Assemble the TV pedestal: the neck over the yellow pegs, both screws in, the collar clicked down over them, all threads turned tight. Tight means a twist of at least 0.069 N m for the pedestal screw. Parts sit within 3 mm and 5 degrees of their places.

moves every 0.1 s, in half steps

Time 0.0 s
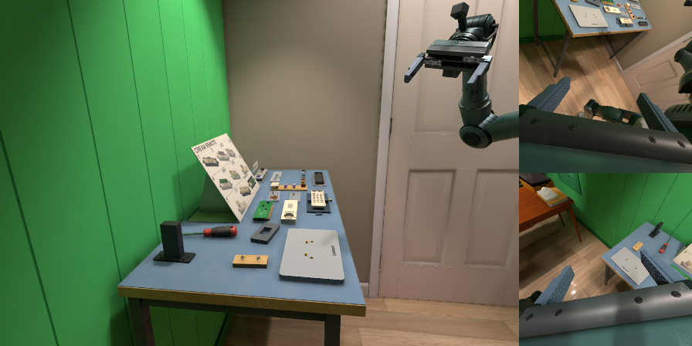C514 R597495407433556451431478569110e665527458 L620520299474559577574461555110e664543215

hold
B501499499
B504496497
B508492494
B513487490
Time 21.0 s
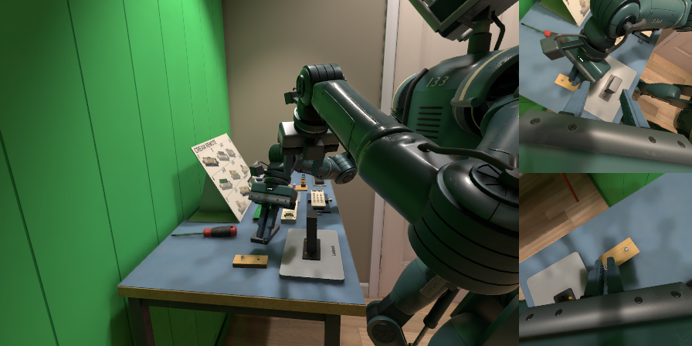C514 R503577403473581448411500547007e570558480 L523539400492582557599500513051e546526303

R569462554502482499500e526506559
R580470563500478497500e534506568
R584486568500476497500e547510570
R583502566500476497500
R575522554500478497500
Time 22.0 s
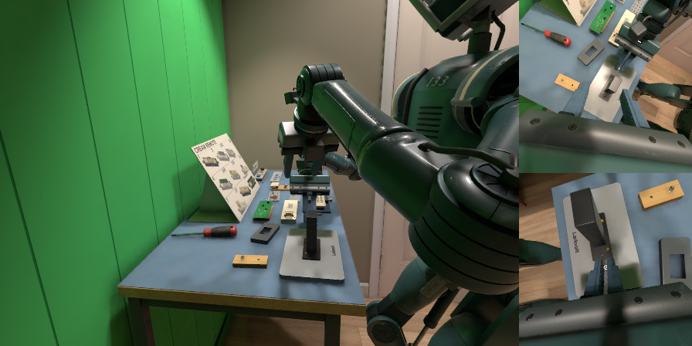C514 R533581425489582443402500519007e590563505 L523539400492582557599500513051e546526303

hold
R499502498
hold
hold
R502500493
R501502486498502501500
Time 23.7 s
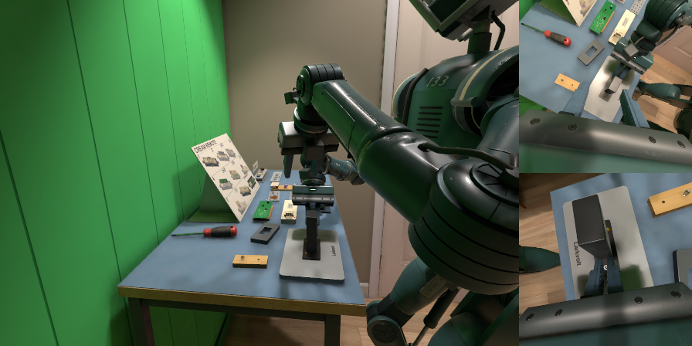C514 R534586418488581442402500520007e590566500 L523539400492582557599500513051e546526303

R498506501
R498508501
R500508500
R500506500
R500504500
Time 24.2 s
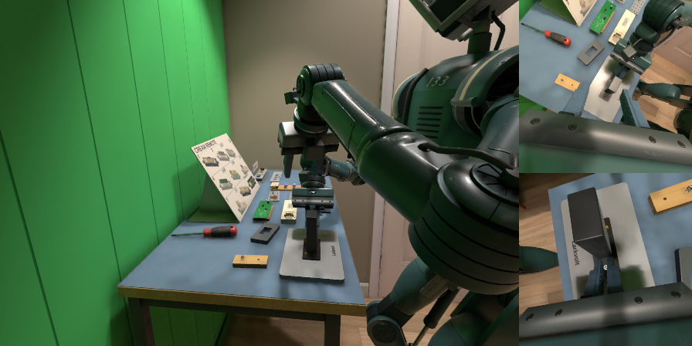C514 R534587418488581442402500520007e591566500 L523539400492582557599500513051e546526303

hold
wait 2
R500502500
hold
R500504500
R500504500
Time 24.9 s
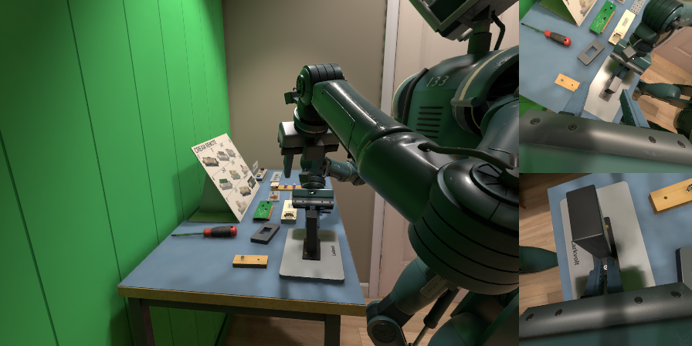C514 R534588418488581442402500520007e591566500 L523539400492582557599500513051e546526303

hold
hold
hold
R500500500498500501506
hold
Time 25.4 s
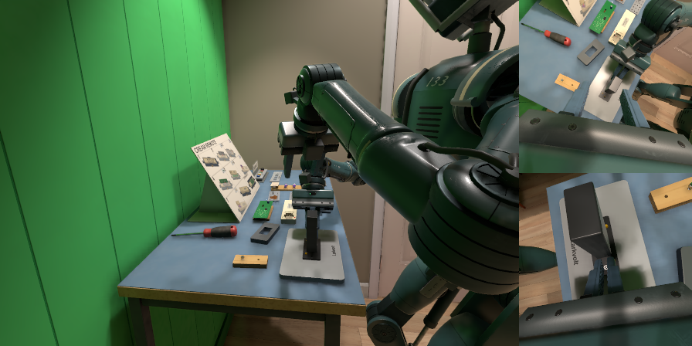C514 R534588418488580442402500520012e591566500 L523539400492582557599500513051e546526303

R500500500
hold
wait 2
R500496500 L492512499500494500500
R501492502 L483526499500488500496
R501484507e499500498 L469546498500478500500
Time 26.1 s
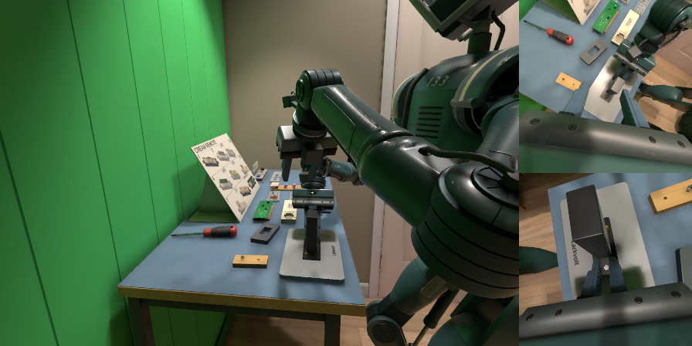C514 R534588418488580442402500520013e591566500 L521541400490582557598500518050e547527303

R502476512 L455564496500468500496
R503472513 L444580495500460500496
R503472516 L437592493500454500500
R502478514 L434596493498452501496
R502486509 L435594495498454501500
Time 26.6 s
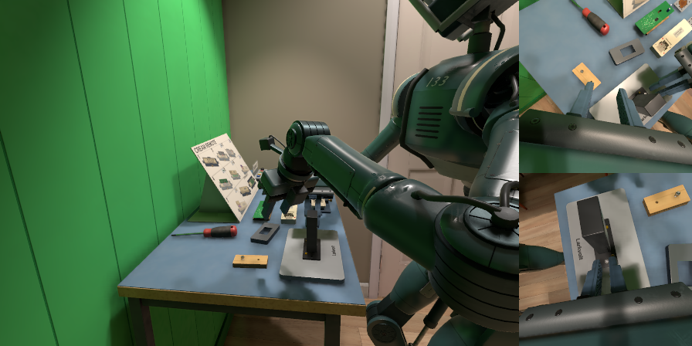C514 R535581421488580442402500520013e591565503 L506563399470582549585500553039e550535304

R501492504 L441588495500458500496
L451574495500464500500
L465550496498474501496
L479530497498484501500
L489514499500492500496
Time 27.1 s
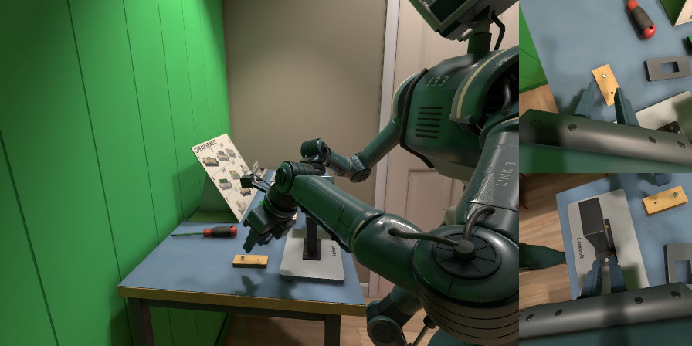C514 R535580422488580442402500520013e591564503 L494581397457582538566500575031e550544309

hold
L500500500500500500496
hold
L500500500500500500496
L495504504
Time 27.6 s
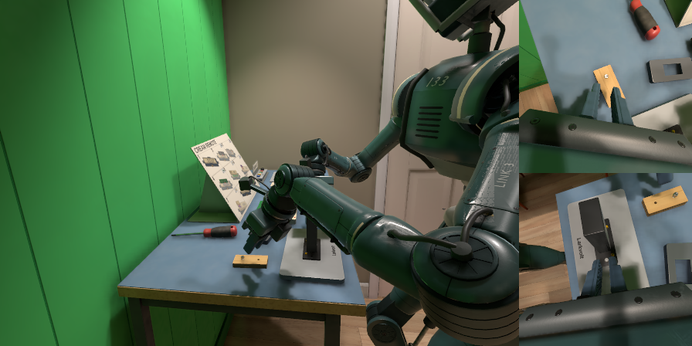C514 R535580422488580442402500520013e591564503 L493581397457582537566500576019e550544309

L488508510
L477514519501500502500
L472520526
L474524525
L479524518
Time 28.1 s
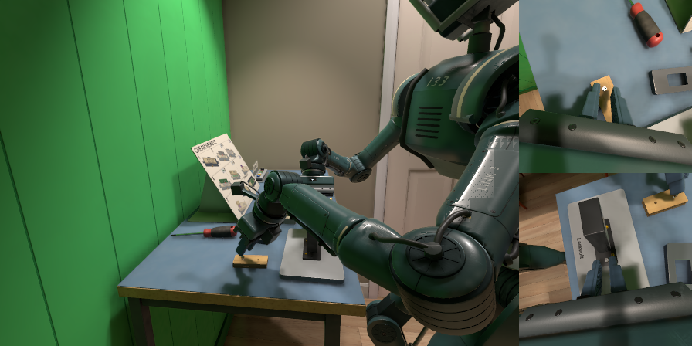C514 R535580422488580442402500520013e591564503 L488586402457582538565500576019e548547316

L489520509
L497516503
L500510500
L500506500
hold
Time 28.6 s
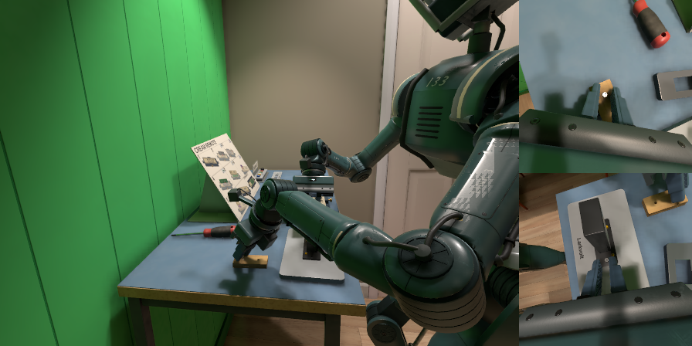C514 R535580422488580442402500520013e591564503 L486589404456582538565500576019e548548317

hold
hold
L500500500500500500497
hold
L500500500500500500497
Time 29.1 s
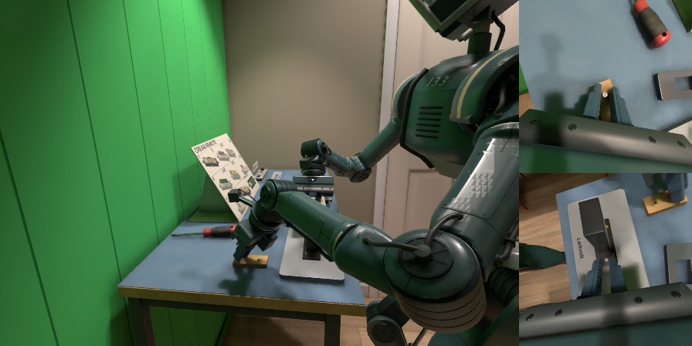C514 R535580422488580442402500520013e591564503 L486590404456582538565500576013e548548317

hold
L500500500500500500497
hold
L500500500500500500497
hold
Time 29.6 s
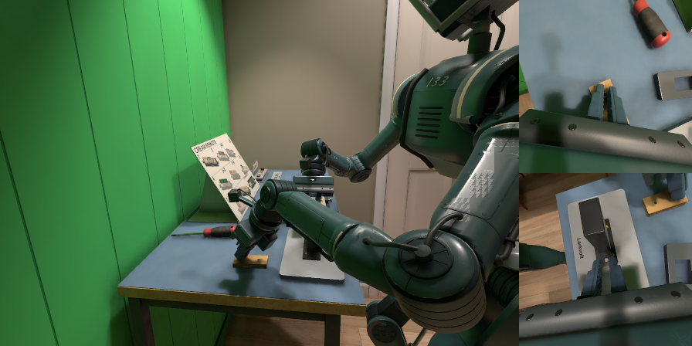C514 R535580422488580442402500520013e591564503 L486590404456582538565500576008e548548317

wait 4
L500496500
L500490500
L500482500
L500478500
L502474499
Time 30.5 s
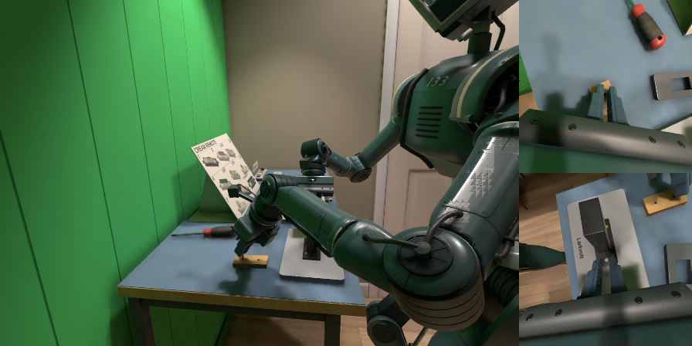C514 R535580422488580442402500520013e591564503 L486586404456582538565500576008e547547317

L504474499500502500500
L516478494497510500500
L532482491495522497500
L552486484495538494500
L570488477495550494500
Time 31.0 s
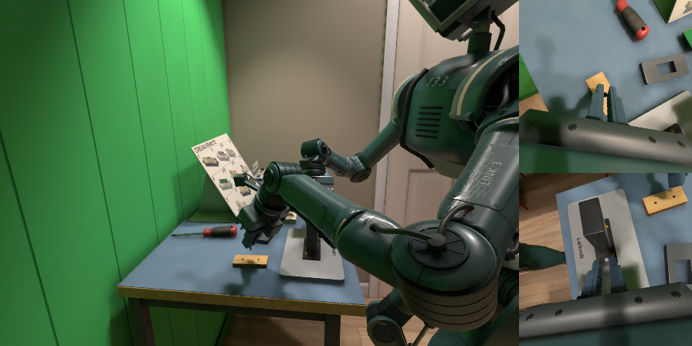C514 R535580422488580442402500520013e591564503 L493581402465584542577501564008e547543312

L583488474496558495500
L590486473498564494500
L590486473502566496500
L587486473504566499500
L580494479507558499500
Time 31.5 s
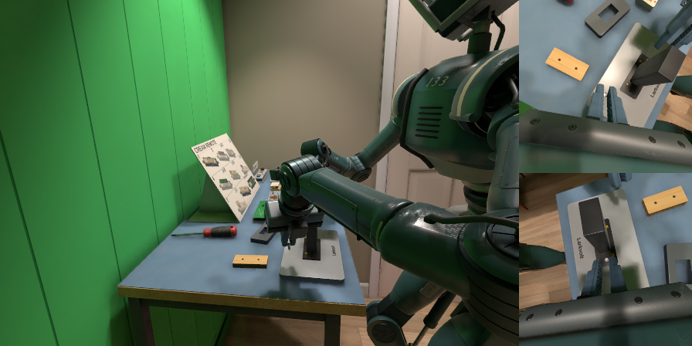C514 R535580422488580442402500520013e591564503 L517577394495585553600500510008e555535299

L568504490509548498500
L550516500507536499500
L532524507506524500500
L518524511
L506520510
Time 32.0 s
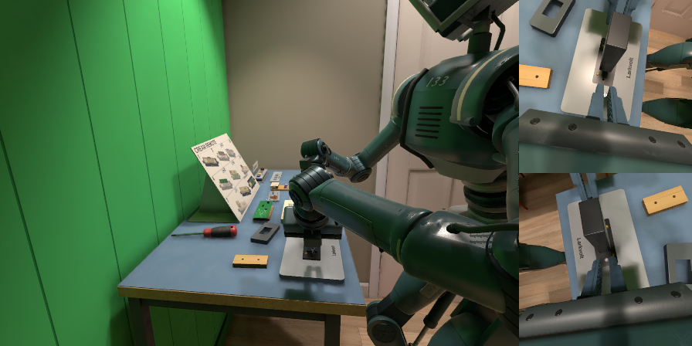C514 R535580422488580442402500520013e591564503 L529581394511582557598500481008e558536297

L501512507
hold
hold
hold
L500502506
L500504513
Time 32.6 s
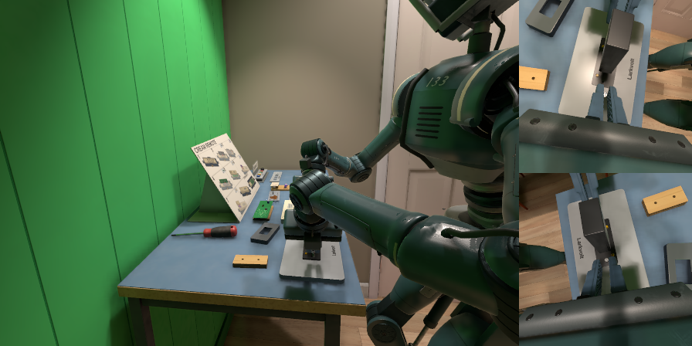C514 R535580422488580442402500520013e591564503 L529583396511582557598500481008e557537298

L501508523
L501510528
L501510526501502502500
L500510518
L501510507
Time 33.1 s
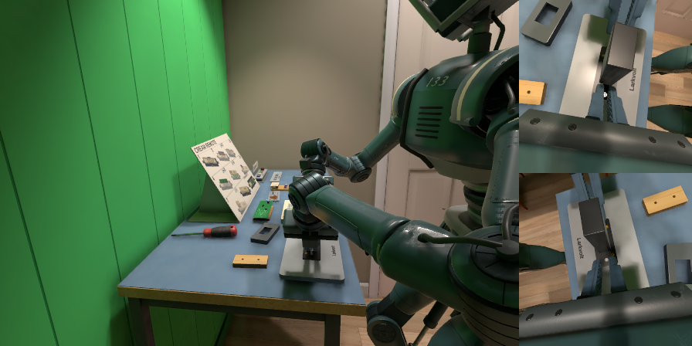C514 R535580422488580442402500520013e591564503 L529585402511582557598500480008e555541302

L501506502
L500504500
hold
hold
hold
L500500500500498500500
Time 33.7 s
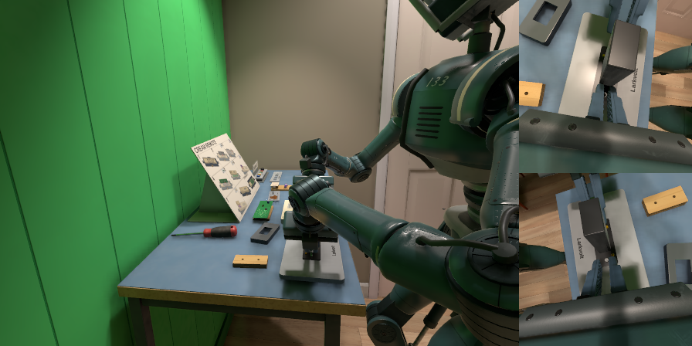C514 R535580422488580442402500520013e591564503 L529586402511582557598500480008e555541303

hold
L501504502
L501506502
L500508500
L500506500
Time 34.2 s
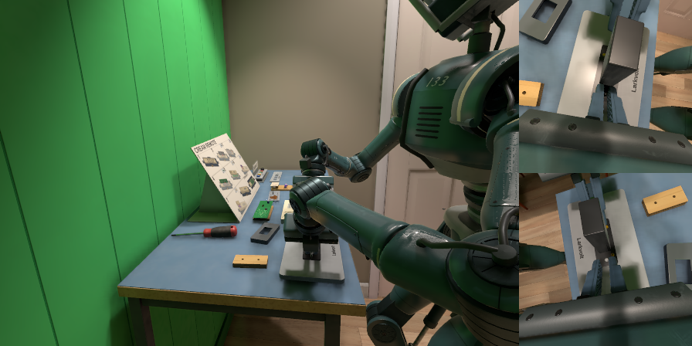C514 R535580422488580442402500520013e591564503 L529588402511582557598500481008e555542303

L500504500
hold
hold
hold
L500502500e496494498
L500504500
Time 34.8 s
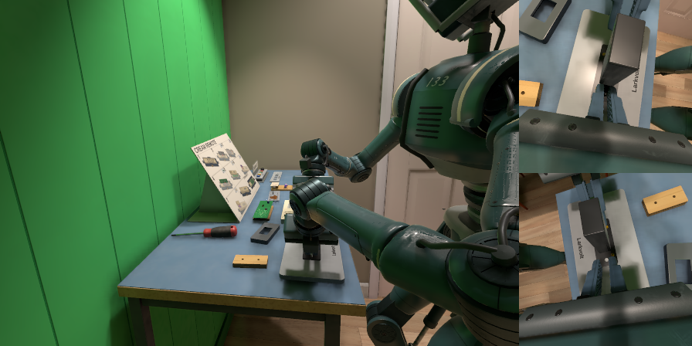C514 R535580422488580442402500520013e591564503 L529588402511582557598500481008e555541303

hold
L500504500
hold
hold
L500500500
L500500500502500499505
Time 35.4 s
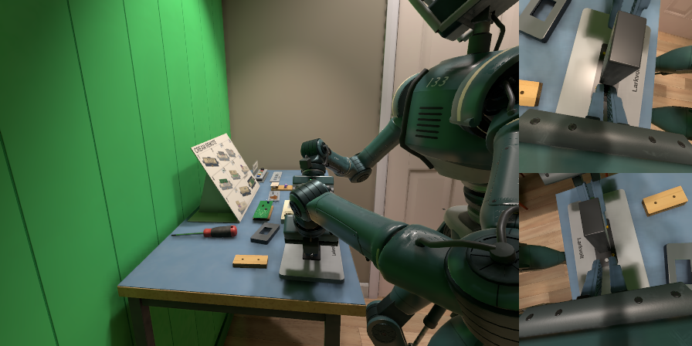C514 R535580422488580442402500520013e590565503 L529588402511581557598501481008e555541303

hold
hold
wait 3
R499494508500502500500 L500496500
R500486518502506499500 L499490498
R500472534502510499500 L499480493
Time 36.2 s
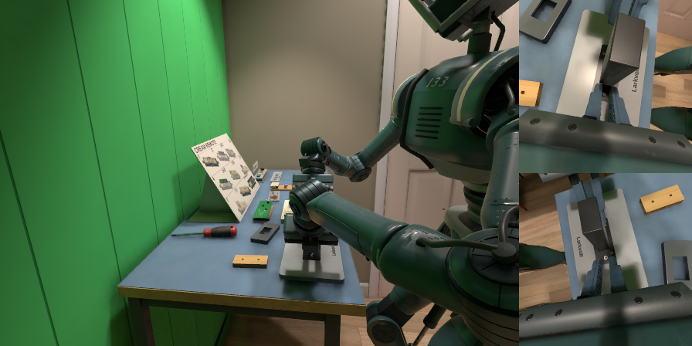C514 R535579424487581442402500522013e591564504 L529588402511581558598500481013e555541302

R500460550500514500500 L497472487
R500448565500520500500 L491468487497496500500
R500440574502524499500 L482472491496492498500
R499436579502526499500 L465480506493482495500
R502440577502524499500e520472538 L443488522489468491500
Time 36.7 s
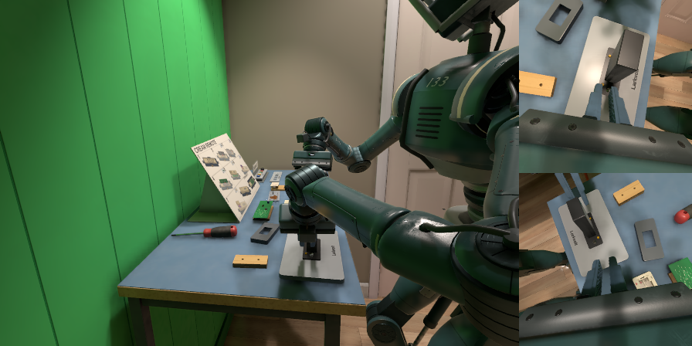C514 R535564442477581447408500540013e595557515 L525580400508583556599498488013e553538302

R501446570502520499500e517476533 L420496542485454489500
R500456555500516500500 L406500553481444487536
R498470538500512500500 L402500560481436490500
R499482524502508499500 L401500563482432491500
R500490513 L403498562483430496500
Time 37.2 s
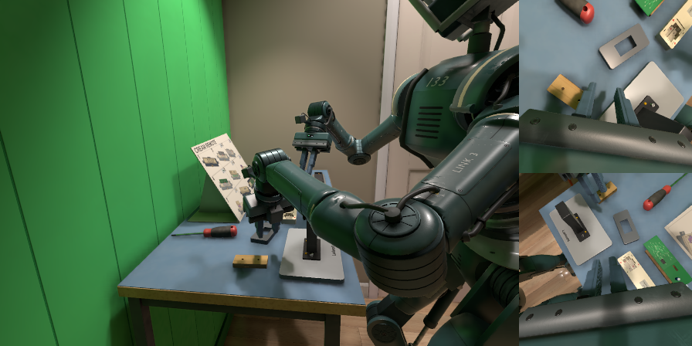C514 R535554455470582451415500553013e598552522 L500580414492590543590489541035e538540324

L406494562486430502500
L411490562490430506500
L417488560492430509500
L422484556495430515500
L428480551496432520500
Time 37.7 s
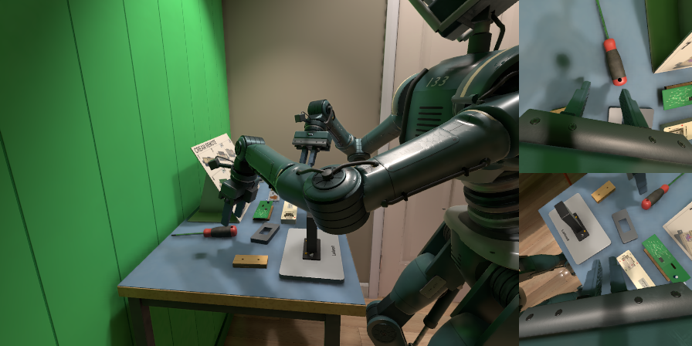C514 R535553456470582452415500553013e598551522 L477577431466592520546497589049e530536353

L440480546500440521500
L451480539503450521500
L465486524503464516500
L479492515502478512500
L490496506501490507500e500490513
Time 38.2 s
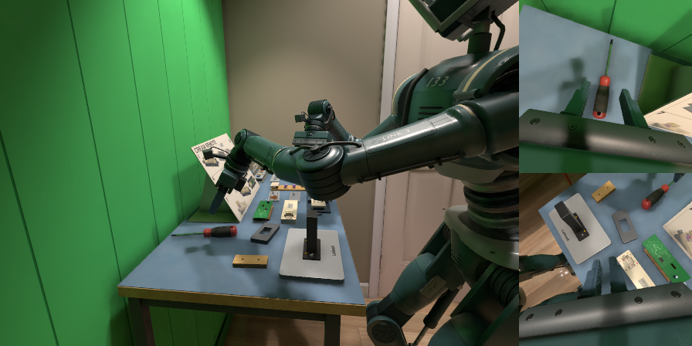C514 R535553456470582451415500553013e598551522 L465572439448585503506500600049e530531372

L497498503
hold
hold
hold
L497512500
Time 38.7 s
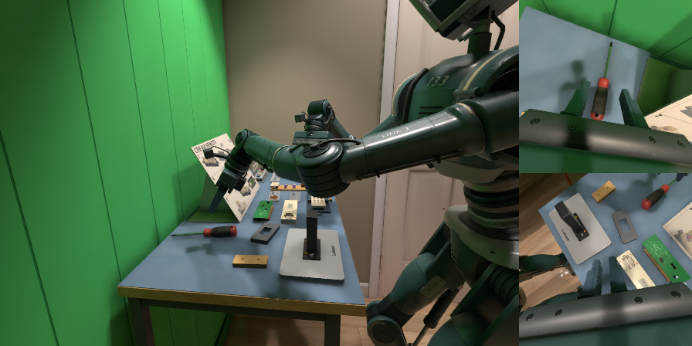C514 R535553456470582451415500553013e598551522 L465572440447585503505500600049e530530372

L490526501
L483544501
L479558503
L481566503e509508523
L486564502e511506522
